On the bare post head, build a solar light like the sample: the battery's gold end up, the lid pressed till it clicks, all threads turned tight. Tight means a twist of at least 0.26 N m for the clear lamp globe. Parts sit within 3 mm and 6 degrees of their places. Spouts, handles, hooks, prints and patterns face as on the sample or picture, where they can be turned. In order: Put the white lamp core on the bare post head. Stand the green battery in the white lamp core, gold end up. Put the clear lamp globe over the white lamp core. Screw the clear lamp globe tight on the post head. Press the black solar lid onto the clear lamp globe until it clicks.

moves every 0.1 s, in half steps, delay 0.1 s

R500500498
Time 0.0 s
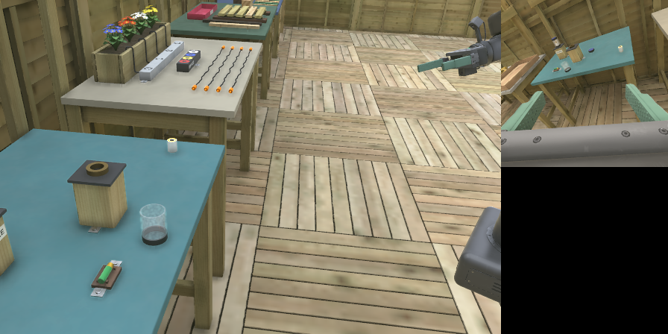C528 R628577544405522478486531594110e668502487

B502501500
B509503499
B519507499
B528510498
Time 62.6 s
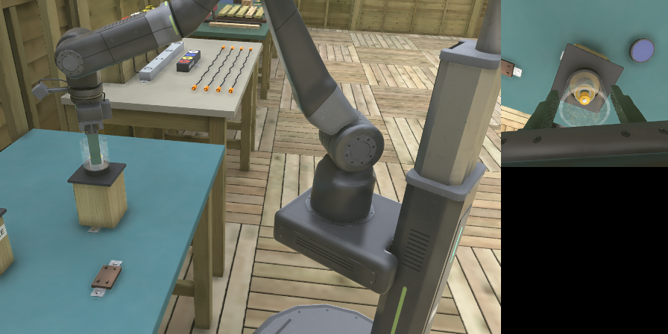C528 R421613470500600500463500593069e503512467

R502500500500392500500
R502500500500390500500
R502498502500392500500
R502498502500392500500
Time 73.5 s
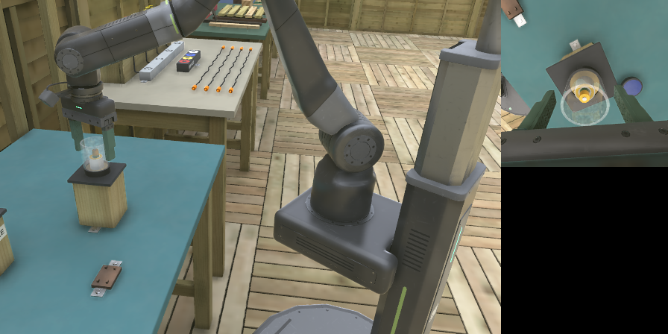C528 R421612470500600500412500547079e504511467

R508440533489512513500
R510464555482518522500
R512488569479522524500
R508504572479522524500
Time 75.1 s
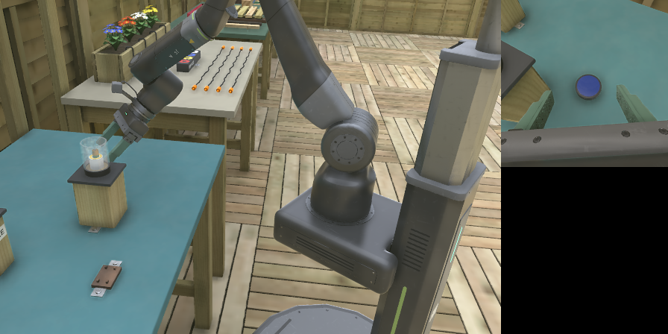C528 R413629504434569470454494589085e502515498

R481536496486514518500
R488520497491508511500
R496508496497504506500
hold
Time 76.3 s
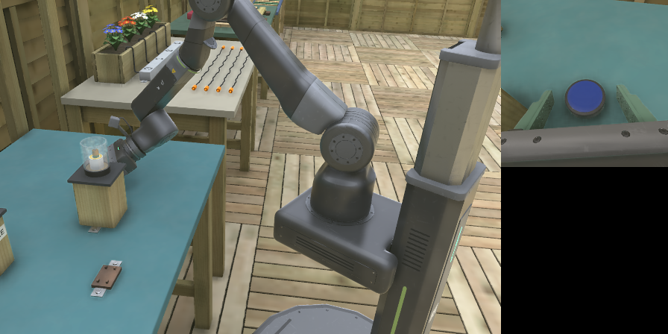C528 R401650500421554471466500594085e487531506

R498506498
R500500500
hold
R502498500500500500463
hold
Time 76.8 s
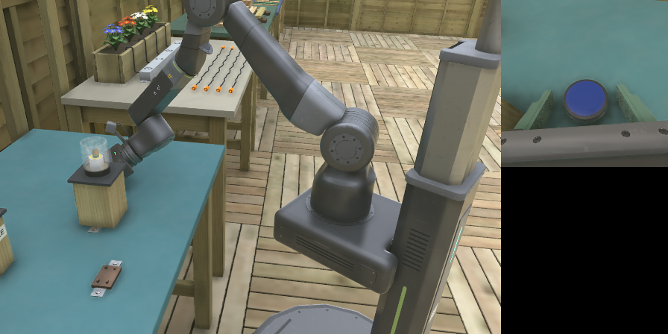C528 R400652500421554471466500594085e484534506

hold
hold
hold
hold
hold
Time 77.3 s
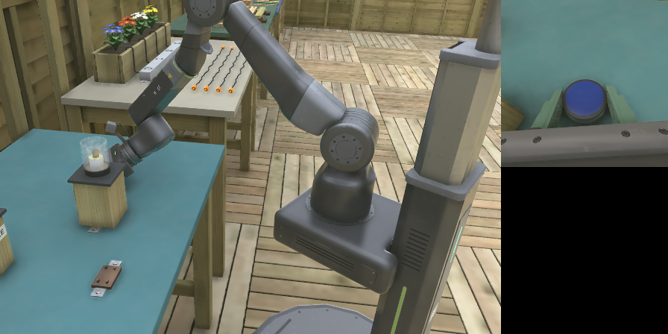C528 R400652500421554471466500594056e484534506

hold
R502498500500500500492
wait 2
R502488500
R502474502
R504446504500496500500
R508418503500494500500
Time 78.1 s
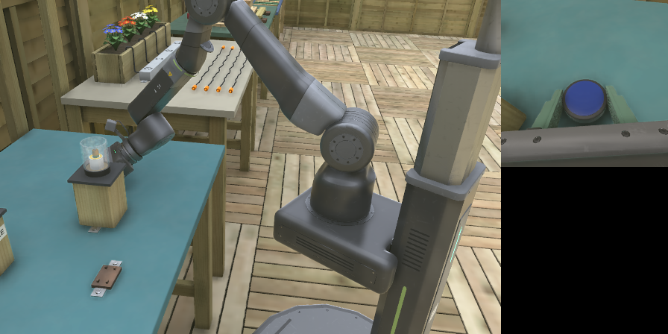C528 R400650500421554471466500594056e486532506

R512396499500492500500
R517388490500492500500
R520386480500492500500
R523388471500492500500
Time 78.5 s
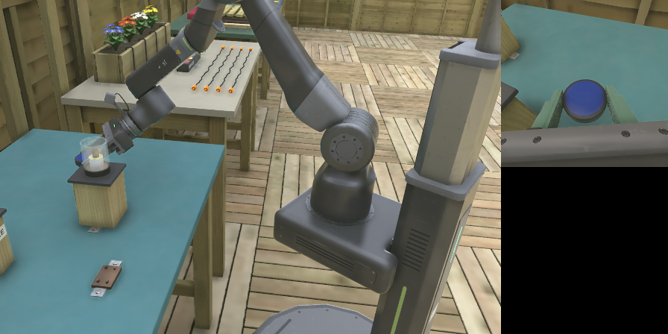C528 R402630500423554467461501592056e497519500

R526392463500490500500
R527396457500490500500
R532402446500490500500
R537412436500492502500
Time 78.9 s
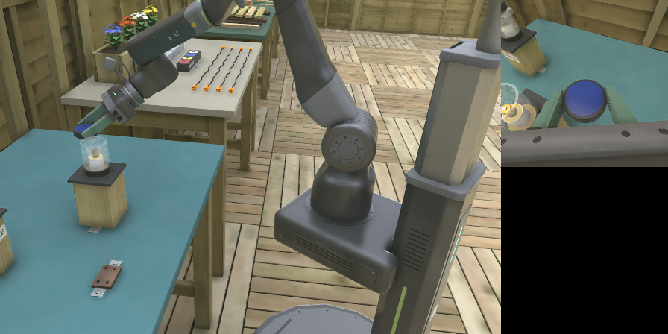C528 R406610493425554462456501590056e513507492

R544436421500492502500
R547464414500490500500
R540502427500492500500
R529530449500494500500
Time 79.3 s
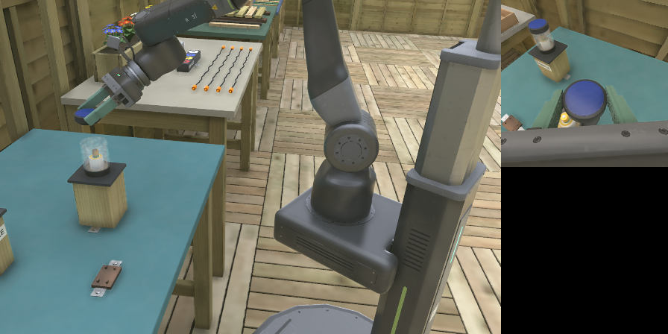C528 R416594476428554458449500586056e527500483

R513536472
R505524491
hold
hold
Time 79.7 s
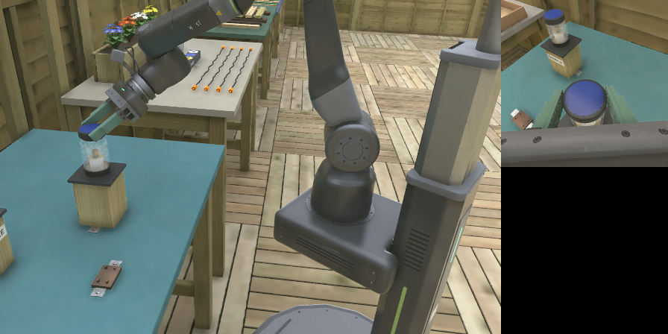C528 R419599469429554456447500585056e526500482

hold
R502500500
R502502500
R502504500
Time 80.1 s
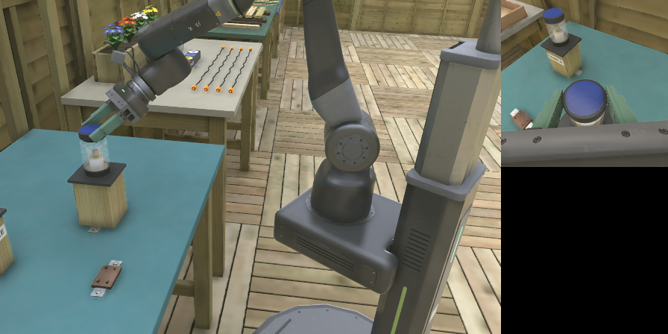C528 R419600469429554456447500585056e526500482

R502506500
R502508500
R502508502
R502508502
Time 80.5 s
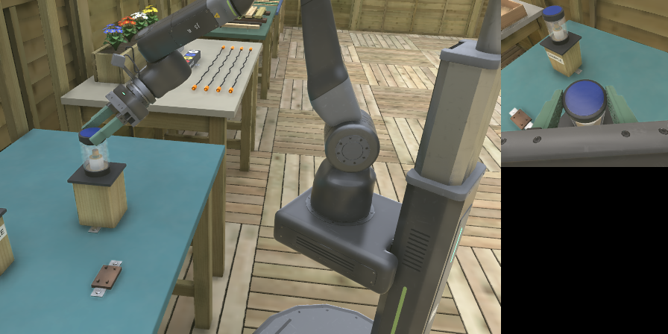C528 R419602469429554456447500585056e524500482

R502508500
R502508500
R502508500
R502510502
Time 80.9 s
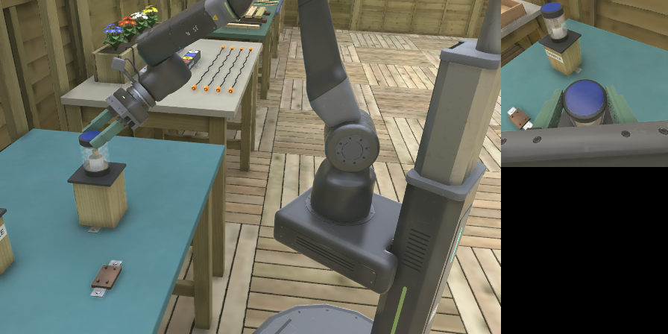C528 R419603469429554456447500585056e523501483

R502514500
R502518500500500498500
R502522500
R502526500
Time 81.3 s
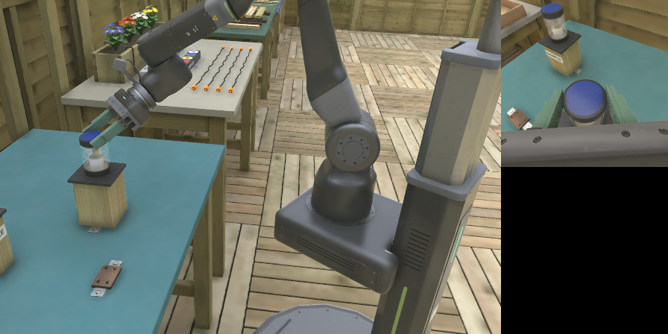C528 R419604469428553455447500585056e522501483

R502530500
R502536500
R502540500
R498502500502500496500
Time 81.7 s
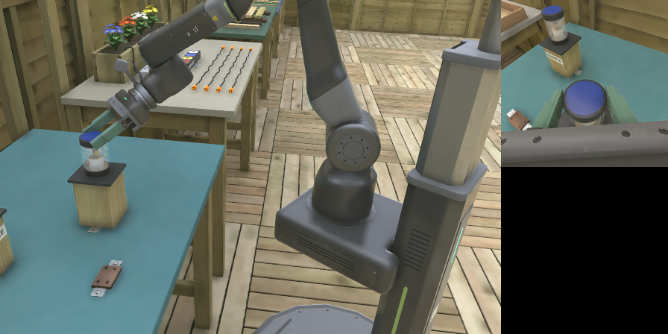C528 R419604469427551455447500585056e521502484

R500502500
hold
hold
hold
hold
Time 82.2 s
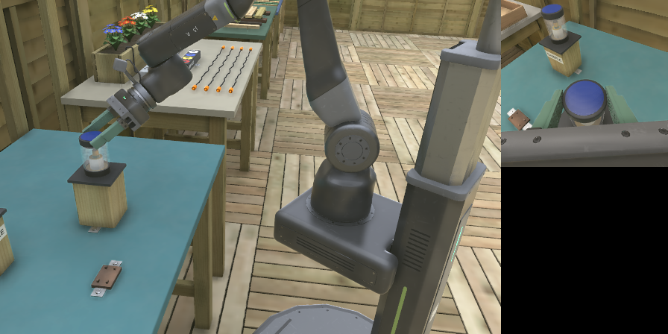C528 R419604469428553455447500585056e522501483

R502500500502500496500
R502498500
hold
hold
R502498500500500500529
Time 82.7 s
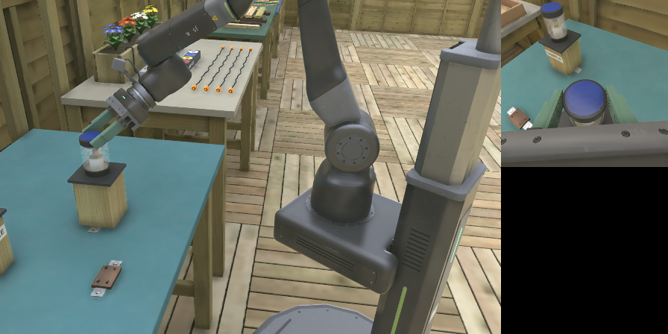C528 R419604469429554456447500585056e523501483

hold
hold
hold
hold
hold
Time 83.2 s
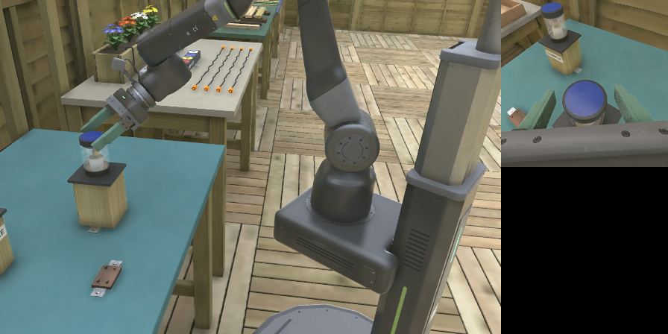C528 R419603469429554456447500585085e523501483

R504498502500500500525
R509492505
R519484510
R539466522
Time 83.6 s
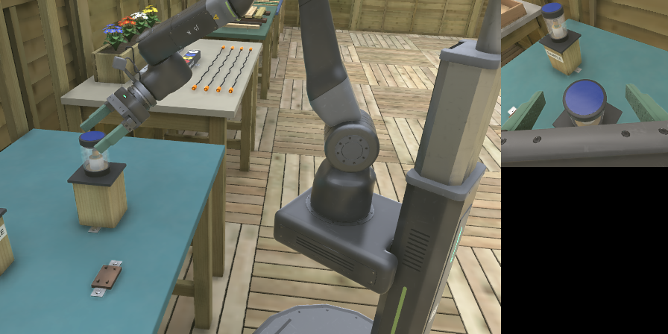C528 R419603469429554456447500585110e524501483

R556450534
R567440541
R565442541
R550456531
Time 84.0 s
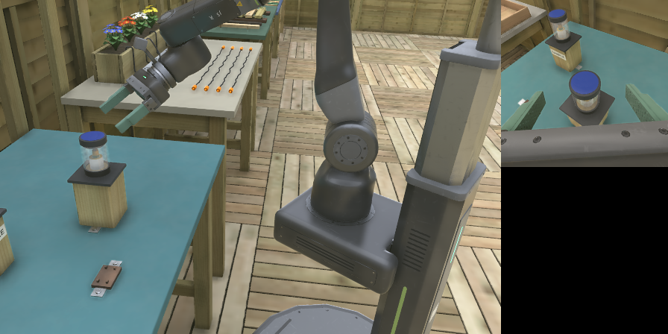C528 R430594476429554456447500585110e537496483

R530474517
R513490507
hold
hold
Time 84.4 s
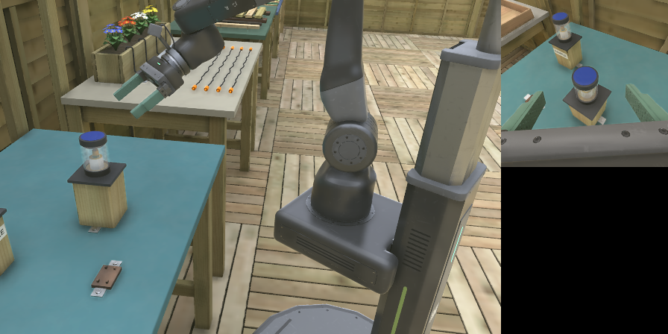C528 R437587480429554456447500585110e546494482

hold
hold
hold
R500500500
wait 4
